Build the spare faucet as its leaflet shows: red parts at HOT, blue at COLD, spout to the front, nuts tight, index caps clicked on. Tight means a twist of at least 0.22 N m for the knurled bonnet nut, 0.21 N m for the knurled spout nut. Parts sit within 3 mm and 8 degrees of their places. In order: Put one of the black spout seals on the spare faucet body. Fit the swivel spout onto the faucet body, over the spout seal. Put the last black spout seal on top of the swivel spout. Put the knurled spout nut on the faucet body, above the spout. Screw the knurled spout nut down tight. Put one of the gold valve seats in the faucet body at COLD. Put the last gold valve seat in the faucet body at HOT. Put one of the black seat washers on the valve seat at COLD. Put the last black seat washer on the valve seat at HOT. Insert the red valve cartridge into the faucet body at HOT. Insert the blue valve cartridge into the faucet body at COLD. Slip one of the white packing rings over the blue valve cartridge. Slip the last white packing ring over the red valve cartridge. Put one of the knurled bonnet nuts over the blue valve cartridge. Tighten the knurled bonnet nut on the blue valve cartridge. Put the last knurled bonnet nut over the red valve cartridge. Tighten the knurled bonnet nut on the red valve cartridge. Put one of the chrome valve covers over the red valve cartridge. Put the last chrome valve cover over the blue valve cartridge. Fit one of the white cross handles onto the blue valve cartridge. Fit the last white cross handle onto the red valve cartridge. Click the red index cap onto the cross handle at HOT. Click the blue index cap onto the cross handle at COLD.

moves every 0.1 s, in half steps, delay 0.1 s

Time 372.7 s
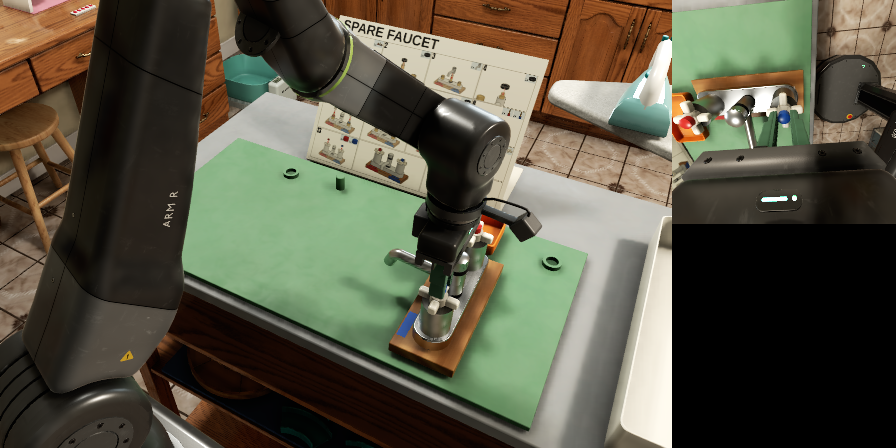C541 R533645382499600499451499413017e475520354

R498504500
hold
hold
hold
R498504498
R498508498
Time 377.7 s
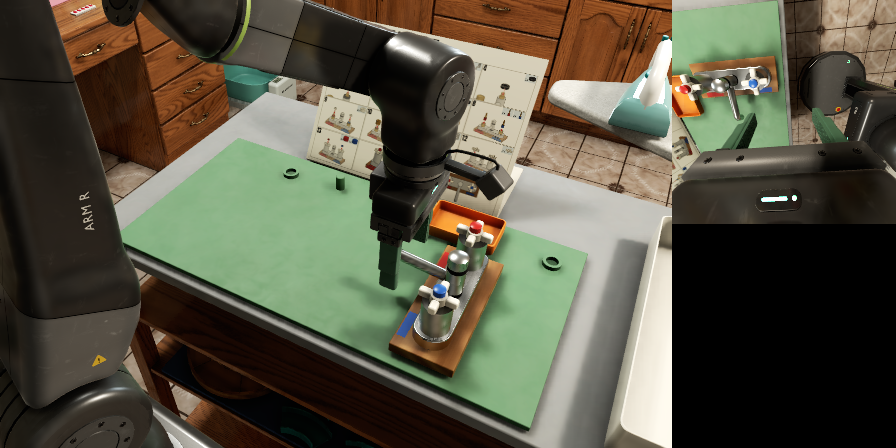C541 R518622373500600500451499413080e453509336

done
